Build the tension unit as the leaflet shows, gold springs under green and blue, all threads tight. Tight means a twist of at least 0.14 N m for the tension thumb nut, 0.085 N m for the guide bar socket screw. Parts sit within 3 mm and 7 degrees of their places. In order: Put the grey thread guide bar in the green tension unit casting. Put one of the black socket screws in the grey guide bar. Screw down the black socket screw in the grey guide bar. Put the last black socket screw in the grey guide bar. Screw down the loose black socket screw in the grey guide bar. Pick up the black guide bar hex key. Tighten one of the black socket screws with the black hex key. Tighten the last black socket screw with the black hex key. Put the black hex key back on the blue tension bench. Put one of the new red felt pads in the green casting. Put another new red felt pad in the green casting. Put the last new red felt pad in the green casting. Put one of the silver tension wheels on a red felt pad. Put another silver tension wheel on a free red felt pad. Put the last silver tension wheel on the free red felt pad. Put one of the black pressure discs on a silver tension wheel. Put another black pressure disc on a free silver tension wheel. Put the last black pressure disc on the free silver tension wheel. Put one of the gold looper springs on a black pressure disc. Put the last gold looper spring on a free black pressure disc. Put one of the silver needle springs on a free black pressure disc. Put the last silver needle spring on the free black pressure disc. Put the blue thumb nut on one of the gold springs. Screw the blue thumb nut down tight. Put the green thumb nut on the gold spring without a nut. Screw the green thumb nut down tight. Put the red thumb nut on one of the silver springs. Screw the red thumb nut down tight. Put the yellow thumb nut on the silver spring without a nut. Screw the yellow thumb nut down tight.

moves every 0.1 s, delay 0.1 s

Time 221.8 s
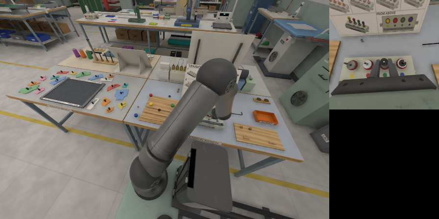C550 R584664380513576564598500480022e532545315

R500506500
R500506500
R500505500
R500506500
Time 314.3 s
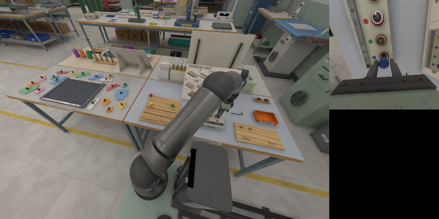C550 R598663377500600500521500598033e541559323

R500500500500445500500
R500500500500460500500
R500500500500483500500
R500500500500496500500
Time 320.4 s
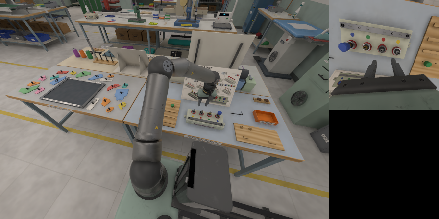C550 R566655390500600500400500498042e494560351

R466506514500483500500
R465506514500483500500
R465507514500482500500
R466507513500482500500
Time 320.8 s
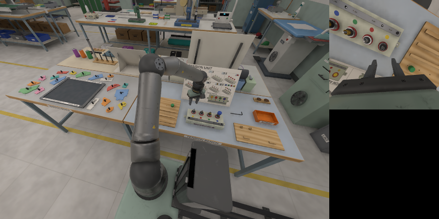C550 R550658397500600500404500471042e486557350

R465507514500483500500
R465506514500483500500
R465507514500482501500
R466508514500483500500
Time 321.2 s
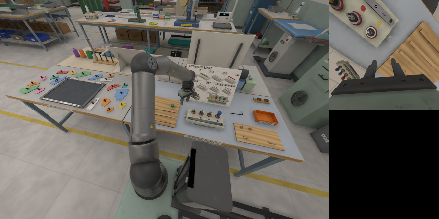C550 R537660402500600500414500450042e479556350

R466509514500483500500
R467511513500482500500
R473511511500482500500
R477512509500483500500
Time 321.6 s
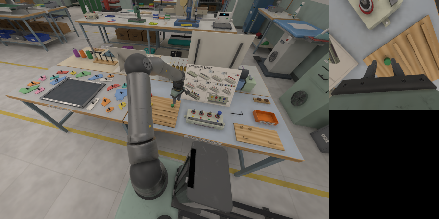C550 R521665409500600500433500426042e473557350

R486512505500485500500
R493511503500487500500
R498506501500492501500
hold
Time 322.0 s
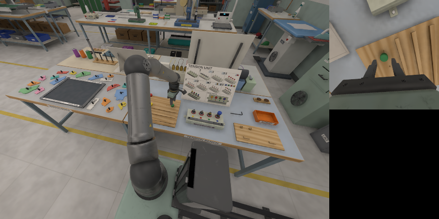C550 R515670411500600500450500413042e472559351

hold
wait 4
R499500500
hold
hold
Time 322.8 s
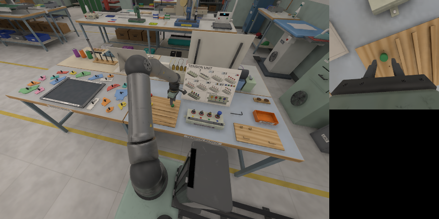C550 R515670411499600500451500413042e472559351

hold
R501512501
R501524501500500499500
R500526501
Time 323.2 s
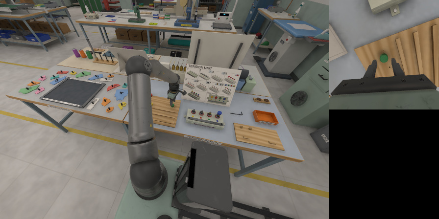C550 R515672411500600500451500413042e473560352

R499520500
R501511500
hold
hold
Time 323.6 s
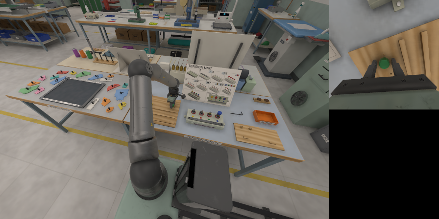C550 R515681411500600500451500413042e473565355

R500499500500500500493
hold
R500500500500500500495
hold
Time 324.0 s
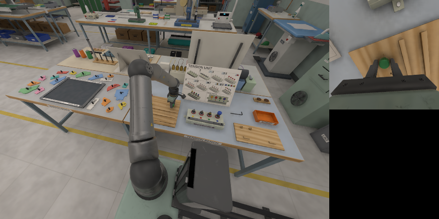C550 R515681411500600500451500413030e473565355

R500500500500500500493
hold
hold
hold
R502489500500498500493
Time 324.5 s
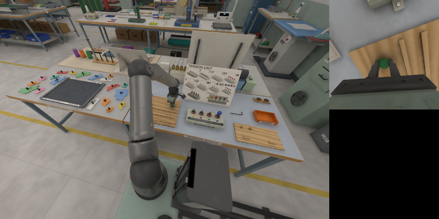C550 R515681411500600500451500413027e473565355

R507478499500495500500
R521474497500491500500
R537476496500488500500
R546480495500487501500
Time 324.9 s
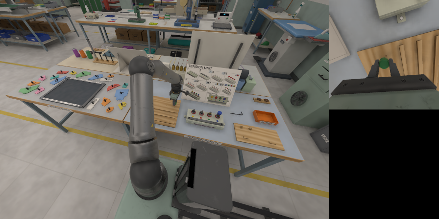C550 R522672410501600500460500408027e475560353

R549485495500486500500
R550488492500485500500
R550489489500483500500
R548489485500483500500
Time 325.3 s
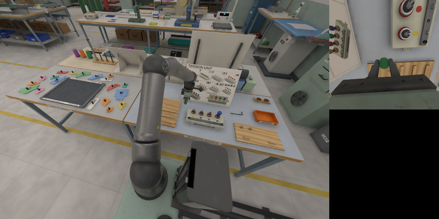C550 R544665407500600500482500402027e489558351

R547489481500483499500
R545489476500483499500
R543489472500483500500
R541489469500484500500
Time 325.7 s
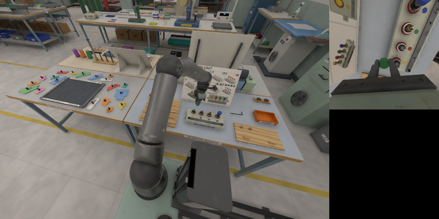C550 R564660398501600500508500400027e502557347

R538491467500485500500
R534496469500486500500
R530501473500488500500
R520507483499490500500
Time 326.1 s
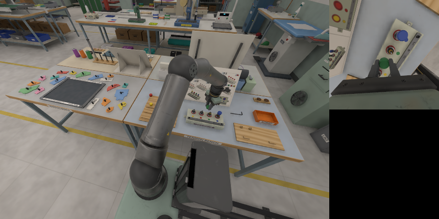C550 R580657384500600501530501405027e513554340

R510510492499492499500
R503508498500496499500
hold
R500500500
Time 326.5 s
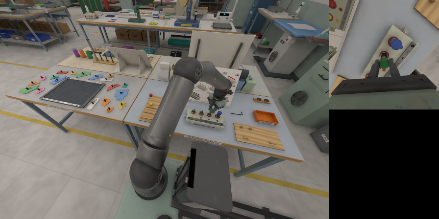C550 R584661380501600500539500408027e518555339

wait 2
R500501500
R500502500
R500503500
R500505500
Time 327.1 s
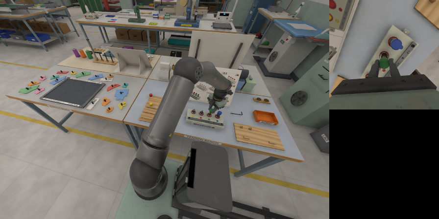C550 R584661380501600500539500408027e518555339

R500506500
R500504500
R500502500
hold
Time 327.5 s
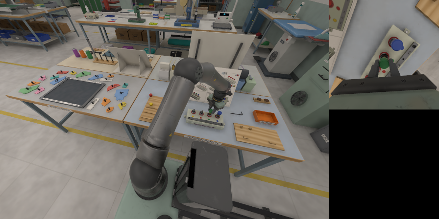C550 R584663380501600500539500408027e519556340

hold
R500501500500522500500
R500501500500544500500
R500501500500552500500
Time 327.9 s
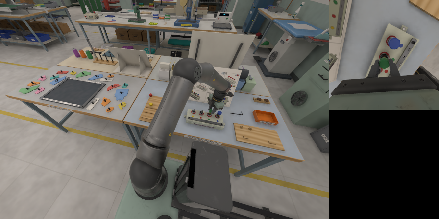C550 R584663380501600500526500404027e518556341

R500501500501553500500
R500501500501553500500
R500501500501553500500
R500501499501553500500
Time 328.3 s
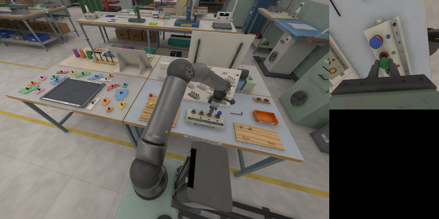C550 R584663380501600500441500419027e513560346

R500501499501553500500
R500501499500553500500
R500501499500553500500
R500501499500553500500
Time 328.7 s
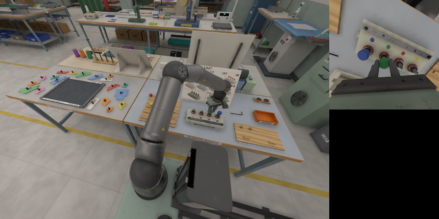C550 R584663380500600500401500485027e508564351

R500501499500553500500
R500501499500553500500
R499501499500550500500
R499501499500531500500
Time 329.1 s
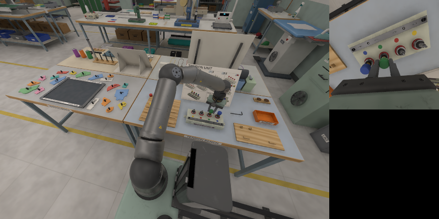C550 R584663380501600500415500553027e504569355

R499501499500511500500
hold
hold
R500500500
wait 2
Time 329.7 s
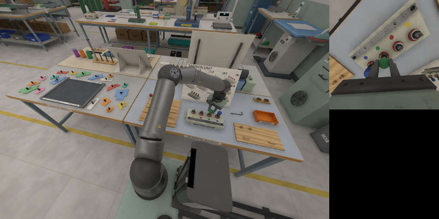C550 R584663380501600500433500574027e503571356

hold
R500500500500500500514
R500500500500500500506
hold
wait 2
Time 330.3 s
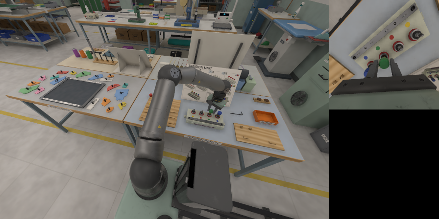C550 R584663380501600500433500574033e503571356

R499501500
R499502500500492501500
R500501500500470501500
R500500500500452500500
R500499500500447500500
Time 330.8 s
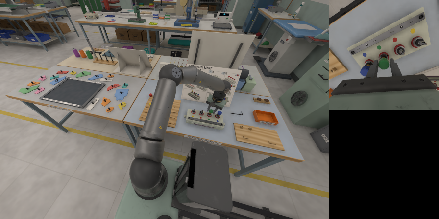C550 R584664380500600500414500550033e504570355

R500500500500446500500
R501500500500445500500
R500500500500445500500
R500499500500446500500
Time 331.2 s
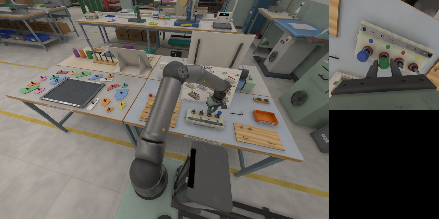C550 R584664380500600500405500470033e508565351

R500499500500446500500
R500500500500445500500
R500500500500445500500
R500500500500446500500
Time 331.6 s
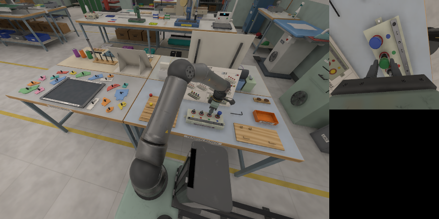C550 R584663381500600500449500414033e513560346

R500500500500446500500
R500500500500445500500
R500499500500445500500
R500499500500446500500
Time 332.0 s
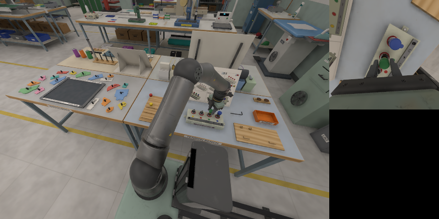C550 R584664381500600500529500404033e518557340

R500500500500446500500
R500500500500446500500
R500500500500446500500
R500500500500445500500
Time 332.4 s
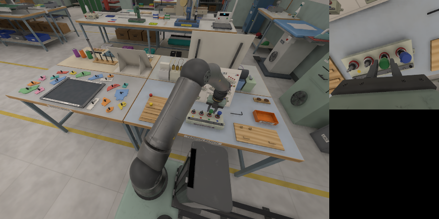C550 R584663381500600500594500466033e524554335

R500500500500445500500
R500500500500446500500
R500500500500446500500
R500499500500446500500
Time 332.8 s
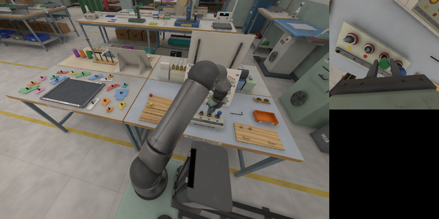C550 R584663381500600500588500547033e529553330

R500499500500446500500
R500500500500445500500
R500501500500445500500
R500500499500446500500
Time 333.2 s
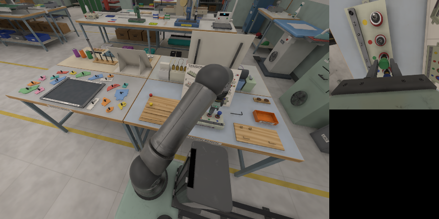C550 R584663381500600500524500597033e535554324

R500500500501455500500
R500500500501476500500
R500500500500493500500
hold
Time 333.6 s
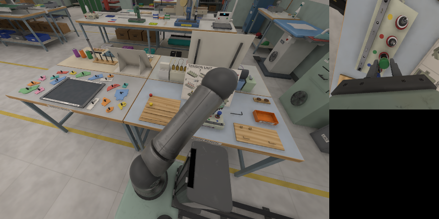C550 R584663381500600500472500596033e539554320

R500500500500500500493
hold
R500500500500500500493
hold
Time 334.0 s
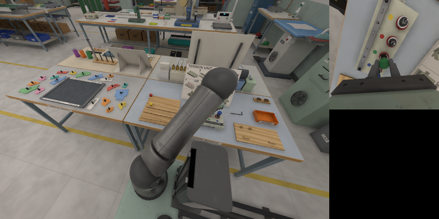C550 R584663380500600500472500596027e539554320

R500500500500509500493
R500500500500530500500
R500501500500548500500
R500501500500554500500
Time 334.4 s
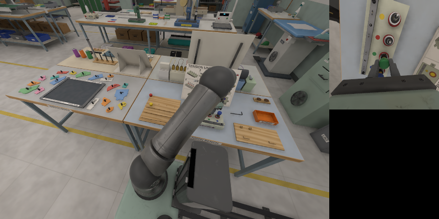C550 R584663380500600500492500600027e537554322

R500501500500554500500
R500501500500554500500
R500501500500555500500
R500501500500555500500
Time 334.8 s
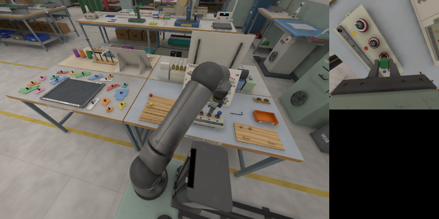C550 R584663380500600500568500574027e532553327

R500501500500554500500
R500501500500554500500
R500501500500554500500
R500501500500555500500
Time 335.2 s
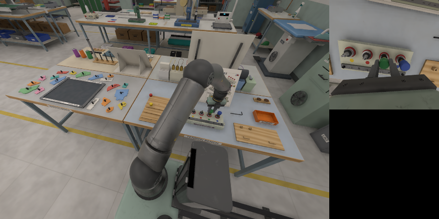C550 R584663381500600500600500499027e526554333

R500501500500555500500e490504510
R499501500500554500500
R499501500500554501500
R499501500500555501500
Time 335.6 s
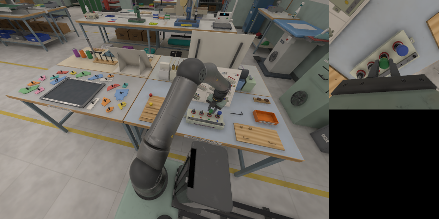C550 R584663380500600500559500419027e521555338

R499501500500555500500
R499501500500554500500
R499501500500554500500
R499501500500555500500
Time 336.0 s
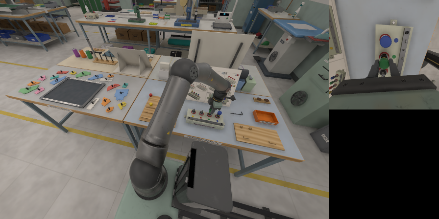C550 R584663380500600500480500402027e515558343

R499501500500555500500
R499501500500554500500
R499501500500554500500
R499501501500554500500
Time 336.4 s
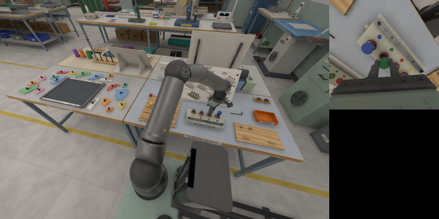C550 R584663380500600500414500449027e510562349

R499501501500554500500
R500501501500555500500
R500501501500555500500
R500501501500554500500
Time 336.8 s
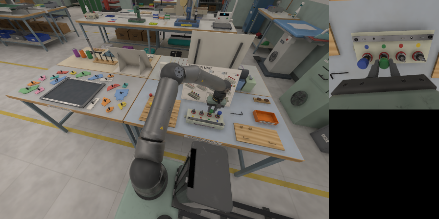C550 R584663380500600500405500530027e506567353

R500501501500546500500
R500501501500525500500
hold
hold
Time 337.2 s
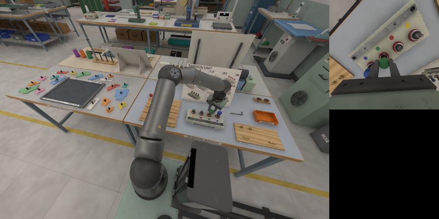C550 R584663380500600500433500574027e503571356

R500501501500499500515
R500501501500499500506
R500501500
hold
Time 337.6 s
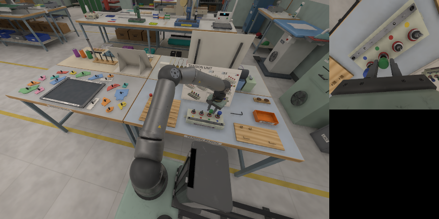C550 R584663381500600500433500574033e503571356

R500500499500499500500
R500500500500482500500
R500500500500459500500
R500500500500448500500
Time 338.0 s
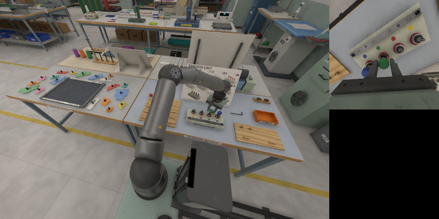C550 R584663381500600500419500559033e504571356

R500500500500446500500
R500500500500445500500
R501499500500445500500
R500499500500446500500
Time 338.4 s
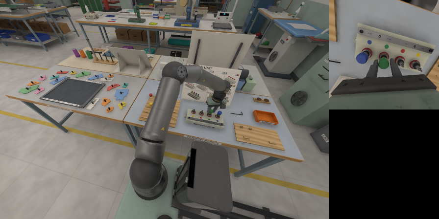C550 R584664381500600500402500480033e508565352

R500500500500446500500
R500500500500445500500
R500500500500445501500
R500499500500445501500
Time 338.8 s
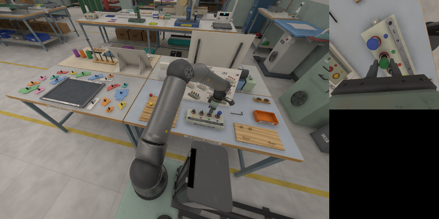C550 R584663381500600500440500420033e512561346

R500499500500446500500
R500500500500446500500
R500500500500446500500
R500500500501446500500
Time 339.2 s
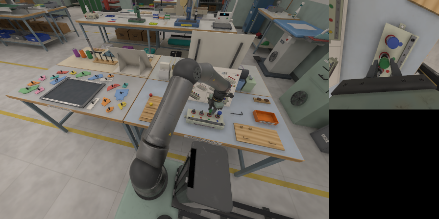C550 R584663381500600500519500402033e518557341

R500500499500445500500
R500500500500445500500
R500499501500446500500
R500500500500446500500
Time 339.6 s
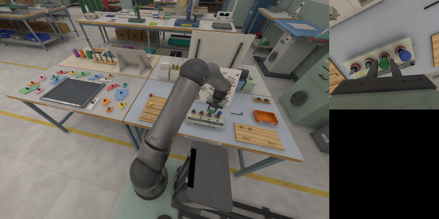C550 R584663381500600500585500448033e523555336

R500500500500446500500
R500500500500445500500
R500500500500445500500
R500500500500446500500
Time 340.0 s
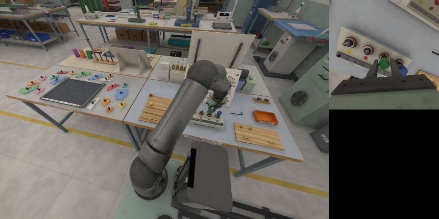C550 R584663381500600500592500538033e529554330

R500499500500446500500
R500500500500445500500
R500500500500446500500
R500500499500446500500
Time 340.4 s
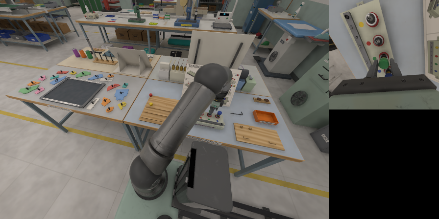C550 R584663381500600500534500594033e534553325

R500500500501447500500
R500500500501464500500
R500500500500486500500
hold
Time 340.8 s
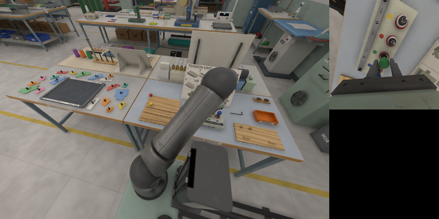C550 R584663380500600500472500596033e539554320

R500500500500500500493
hold
R500500500500501500493
R500500500500501500493
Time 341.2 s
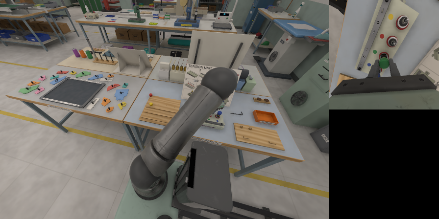C550 R584663380500600500471500596027e539554320

hold
R500500500500500500493
R500500500500501500500
R499500500500519500500
R499500500500541500500
